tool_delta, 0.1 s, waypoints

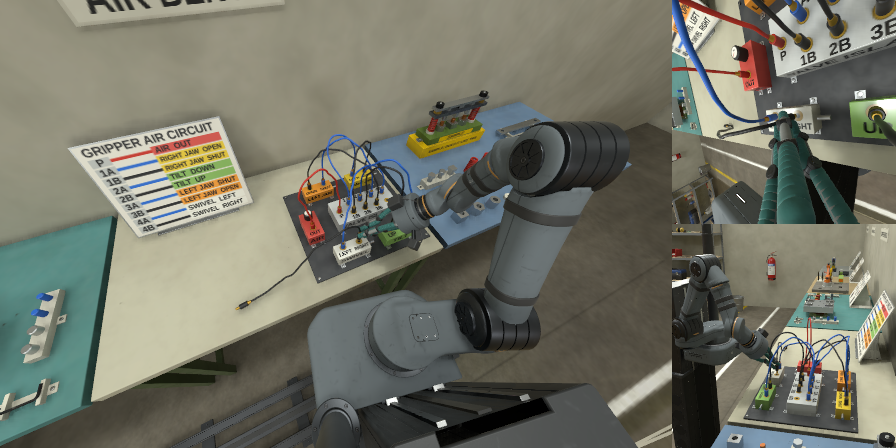R 88 607 389, -68 73 9, 49 36 80, 12. Base. Head -13 55. Camera 715, 0 82 57, 100 0 0

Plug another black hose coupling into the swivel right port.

R499501501499496501488 B500500500 E501500
